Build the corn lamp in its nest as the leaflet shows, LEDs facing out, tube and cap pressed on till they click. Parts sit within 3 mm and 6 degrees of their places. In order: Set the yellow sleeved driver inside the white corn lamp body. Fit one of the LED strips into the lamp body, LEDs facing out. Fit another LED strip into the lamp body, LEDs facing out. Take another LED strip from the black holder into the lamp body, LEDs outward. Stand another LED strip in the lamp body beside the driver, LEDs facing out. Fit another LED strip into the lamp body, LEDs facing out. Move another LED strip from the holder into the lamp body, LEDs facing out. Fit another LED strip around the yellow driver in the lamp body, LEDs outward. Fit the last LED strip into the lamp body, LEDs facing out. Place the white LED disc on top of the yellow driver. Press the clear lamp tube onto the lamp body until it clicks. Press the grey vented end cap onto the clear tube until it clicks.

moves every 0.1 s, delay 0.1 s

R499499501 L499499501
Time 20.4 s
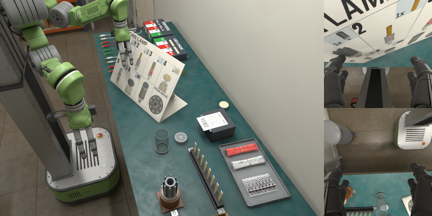C545 R434664382500600500471500596126t518426647i518574647m482574647r482426647e392627441 L453663506500600500529500404126t518574647i518426647m482426647r482574647e383624530

R499496501 L499497500
R499490500e500491500 L499490500e500491500
R499482500e500483500 L499482500e500483500
R499477500e500478500 L499477501e500478500
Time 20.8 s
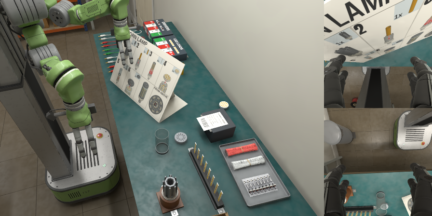C545 R434661382500600500471500596126t518426647i518574647m482574647r482426647e392625441 L453661506500600500529500404126t518574647i518426647m482426647r482574647e383623530

R498479501e500480500 L498479501e499480500
R498486501e500486501 L498486501e499485500
hold
hold
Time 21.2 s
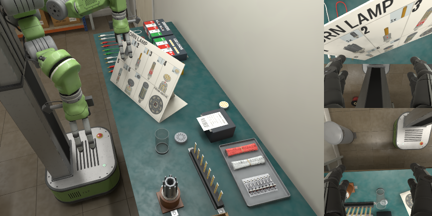C545 R434654382500600500471500596126t518426647i518574647m482574647r482426647e392617441 L453653506500600500529500404126t518574647i518426647m482426647r482574647e383615530

hold
hold
R499499500
L498497503500499499500t500495500i500505500m500505500r500495500
L495493509499496498500t500490500i500510500m500510500r500490500
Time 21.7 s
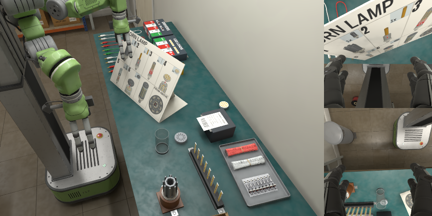C545 R434654382500600500471500596126t518426647i518574647m482574647r482426647e392617441 L453654506500600500529500404126t518574647i518426647m482426647r482574647e383614530

L493488519499492496500t500488500i500512500m500512500r500488500
L491481533499487494500t500490500i500511500m500511500r500489500
L491478545499485493500t500493500i500511500m500511500r500489500
L495480551499485494500t500495500i500511500m500511500r500489500
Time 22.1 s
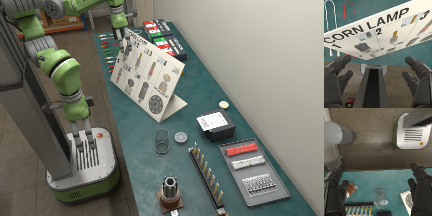C545 R434654382500600500471500596126t518426647i518574647m482574647r482426647e392617441 L451649514506600499539497408106t518561647i518439647m482439647r482561647e378614533

R499499501 L500485555499486495500t500495500i500510500m500510500r500490500
L504489557499487497500t500494500i500504500m500504500r500496500
L505493556499487498500t500493500i500503500m500503500r500497500
L505496551500488499500i500513500m500513500r500487500
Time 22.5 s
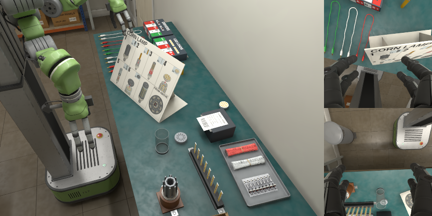C545 R434654382500600500471500596126t518426647i518574647m482574647r482426647e392617441 L450642536514599498557491418088t518554647i518450647m482450647r482550647e373614536

L502498543500490500500t500502500i500501500m500501500r500499500
L500499534500492501500t500499500i500499500m500499500r500501500
L499500528500494501500t500498500
L498501525500494501500
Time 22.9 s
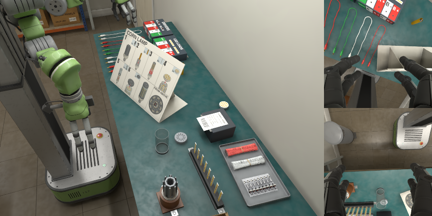C545 R434654382500600500471500596126t518426647i518574647m482574647r482426647e392617441 L452641554514599499568490428082t518551647i518454647m482454647r482546647e376613539

L497501524499494501500
L497501523499493501500
L496502524499493501500
L494502525500493501500
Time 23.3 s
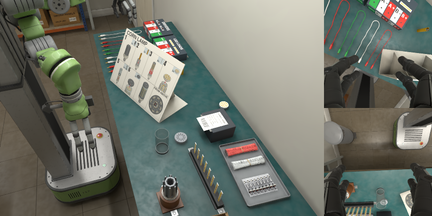C545 R434654382500600500471500596126t518426647i518574647m482574647r482426647e392617441 L451642564512599498574490434080t518548647i518452647m482452647r482548647e378613542

L492503526499493501500
L489503527499492501500
L487504529499490501500
L484504530499489501500
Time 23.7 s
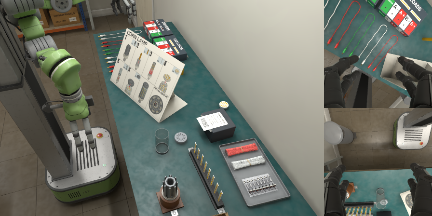C545 R434654382500600500471500596126t518426647i518574647m482574647r482426647e392617441 L448643575511599498581490443080t518548647i518452647m482452647r482548647e379612544

L480504530498489501500
L477504529498490501500
L475505527499489501500
L474505525499489501500
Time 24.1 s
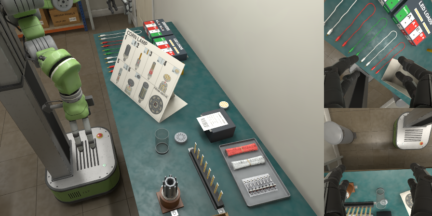C545 R434654382500600500471500596126t518426647i518574647m482574647r482426647e392617441 L440645587510599496589489456080t518548647i518452647m482452647r482548647e377612547

L473505523499490501500
L473504521499490501500
L474504519499491501500
L474504517499492501500
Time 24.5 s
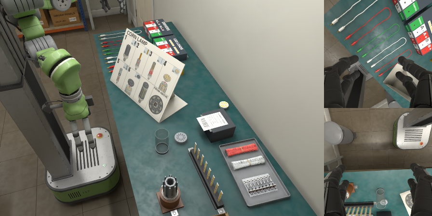C545 R434654382500600500471500596126t518426647i518574647m482574647r482426647e392617441 L429647597510599496595489471080t518548647i518452647m482452647r482548647e374613548

L474504515500492501500
L474504513500492501500
L475504512500493501500
L477503510500493501500
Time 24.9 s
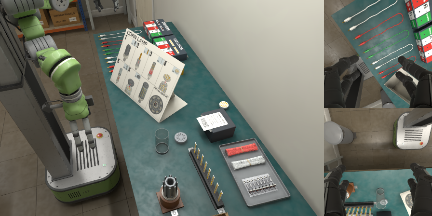C545 R434654382500600500471500596126t518426647i518574647m482574647r482426647e392617441 L419649604509599496598490482080t518548647i518452647m482452647r482548647e371614547

L478504508500494501500
L478504507500494502500
L477503507500494502500
L499500500500500500500
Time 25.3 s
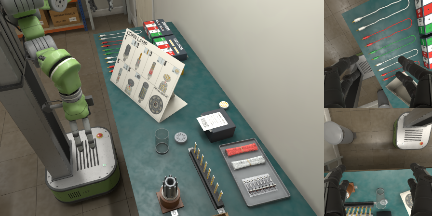C545 R434654382500600500471500596126t518426647i518574647m482574647r482426647e392617441 L411650607509600496599490490080t518548647i518452647m482452647r482548647e369614547

hold
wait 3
L502500504
L505500508
L508499513e509502515
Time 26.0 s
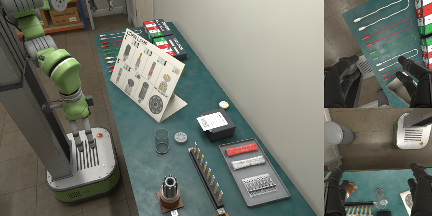C545 R434654382500600500471500596126t518426647i518574647m482574647r482426647e392617441 L411650608509600496599490490080t518548647i518452647m482452647r482548647e370614547

L509500516
L507499514
L504499510
L502499504
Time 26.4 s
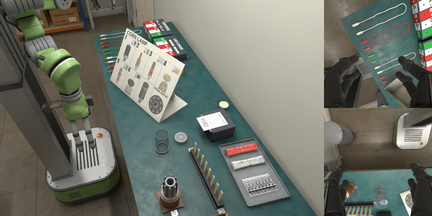C545 R434654382500600500471500596126t518426647i518574647m482574647r482426647e392617441 L415650613509600496599491490080t518548647i518452647m482452647r482548647e373615553

hold
L499499499
hold
hold
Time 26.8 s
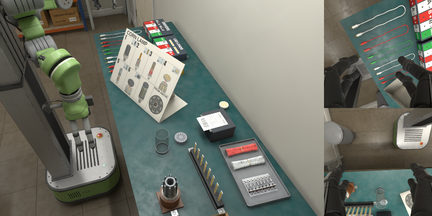C545 R434654382500600500471500596126t518426647i518574647m482574647r482426647e392617441 L415650615509600496599491490080t518548647i518452647m482452647r482548647e374614554

hold
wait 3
B503498500
B511492501
L500500499 B521483502
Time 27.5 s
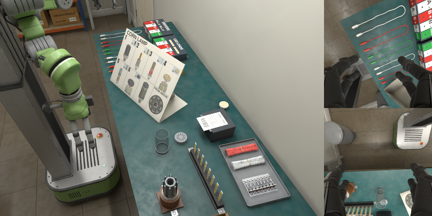C545 R434654382500600500471500596126t518426647i518574647m482574647r482426647e393617441 L416650615509599496599490490080t518548647i518452647m482452647r482548647e374615554

B532475503
B540469504
B544465504
B545464504
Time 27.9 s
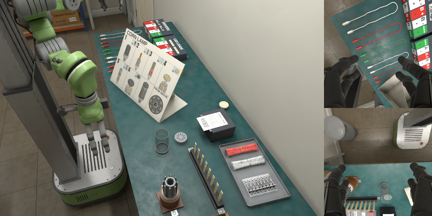C545 R450653377500600500470500595126t518426647i518574647m482574647r482426647e409617435 L429650609510599496599490491080t518548647i518452647m482452647r482548647e389615548

B544466504
B538471503
B530477503
B521484502
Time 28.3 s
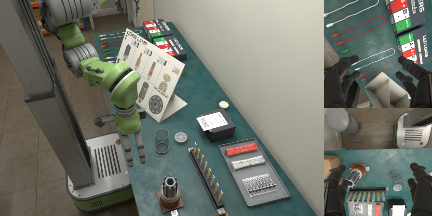C545 R476654368499600500469500595126t518426647i518574647m482574647r482426647e432617427 L453650600509600497599491492080t518548647i518452647m482452647r482548647e411615540

B510492501
hold
hold
hold
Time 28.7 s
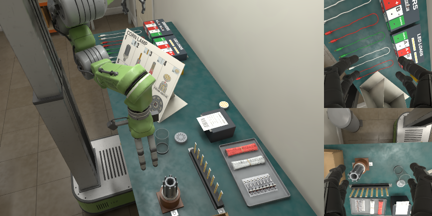C545 R483654366500600500469500595126t518426647i518574647m482574647r482426647e439617425 L459650598509600497599491492080t518548647i518452647m482452647r482548647e417615537

hold
hold
hold
hold
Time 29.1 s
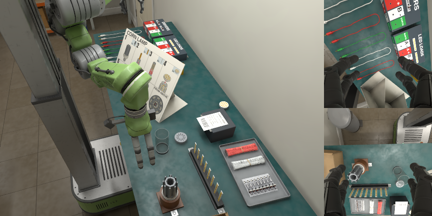C545 R481654367500600500469500595126t518426647i518574647m482574647r482426647e439617425 L457650599509599496599490492080t518548647i518452647m482452647r482548647e417615537

hold
hold
hold
R507503502501501501500t500504500i500496500m500496500r500504500
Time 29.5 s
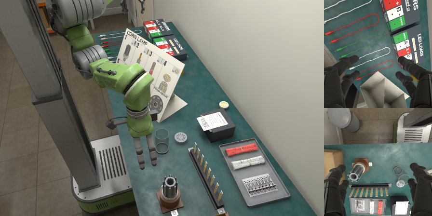C545 R482654367500600500469500595126t518426647i518574647m482574647r482426647e439617425 L458650599509600497599491492080t518548647i518452647m482452647r482548647e418615537

R518507505502503503500t500509500i500491500m500491500r500509500
R530512509504505504500t500512500i500489500m500489500r500511500
R537514513505506505500t500510500i500489500m500489500r500511500
R535512515504506504500t500507500i500489500m500489500r500511500
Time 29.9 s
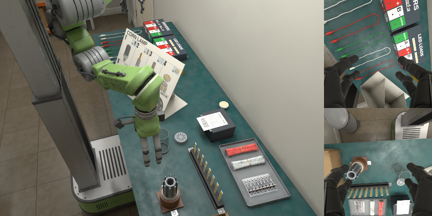C545 R489656369496600503473496596114t518435647i518565647m482565647r482435647e442617421 L458650599509600496599490492080t518548647i518452647m482452647r482548647e418615537

R530509516503506503500t500505500i500489500m500489500r500511500
R524506515503505502500t500505500i500489500m500489500r500511500
R520504515503504502500t500506500i500489500m500489500r500511500
R517502515502503501500t500507500i500489500m500489500r500511500
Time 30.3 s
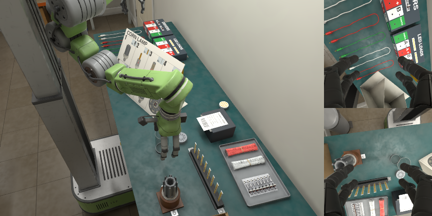C545 R502661376490599509481490598092t518444647i518552647m482552647r482448647e449617417 L458650599509600497599491492080t518548647i518452647m482452647r482548647e418615537

R516502515502503501500t500508500i500489500m500489500r500511500
R516501515502503501500t500509500i500489500m500489500r500511500
R516501516502503501500t500509500i500488500m500488500r500512500
R516500519501503501500t500509500i500489500m500489500r500511500
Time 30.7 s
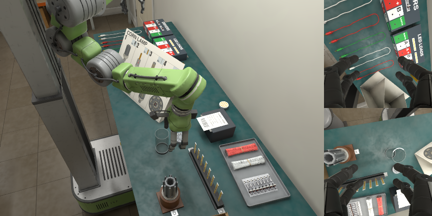C545 R509662382488599512486486598069t518453647i518539647m482539647r482461647e453616416 L458650599509600497599491492080t518548647i518452647m482452647r482548647e418615537

R516500522501503501500t500509500i500494500m500494500r500506500
R517499525501503500500t500512500i500496500m500496500r500504500
R518499528501504500500t500505499i500492498m500492498r500508498
R518498532501504500500t500519495i500471490m500471490r500529490
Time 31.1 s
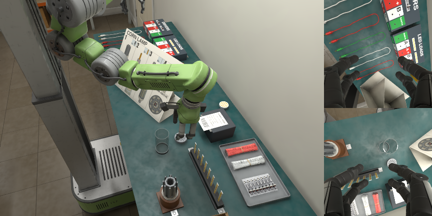C545 R516662392487598514490485598048t518465647i518529647m482529647r482471647e457616416 L458650599509600497599491492080t518548647i518452647m482452647r482548647e418615537

R518498536501504500500t500504500i500501500m500501500r500499500
R518497539500504500500r500492502
R518497541499503500500
R517497543499503499500
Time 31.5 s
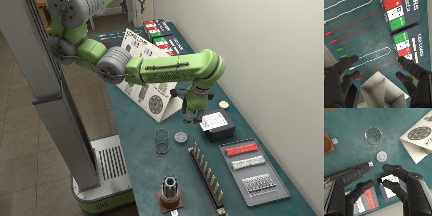C545 R524661406487598514496485599031t518474646i518521645m482521645r482479645e460616419 L458650599509600497599491492080t518548647i518452647m482452647r482548647e418615537

R515497545499503498500i500502500m500502500e507502511
R514498548499504498500e506500512
R513498550499504498500e507500513
R511499552498503498500e508500514
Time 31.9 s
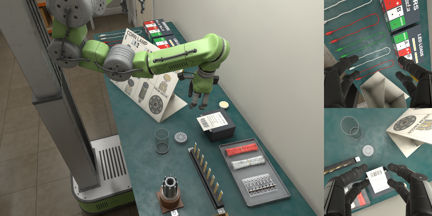C545 R531661425489599512501488599039t518472647i518528647m482528647r482473647e464617423 L458650599509600497599491492080t518548647i518452647m482452647r482548647e417614537

R510500555498503498500e509499516
R510502558498504498500e511501519
R509505561497504497500
R507507564497505497500
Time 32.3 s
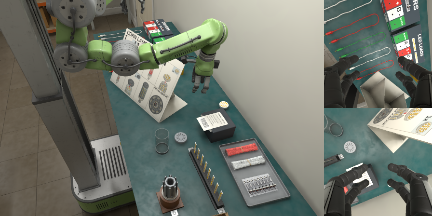C545 R536661448491599509505492599039t518472647i518528647m482528647r482473647e468616430 L458650599509600497599491492080t518548647i518452647m482452647r482548647e418615537

R505509565498505497500
R502512564498506498500
R500515563498507498500
R497517562498508498500
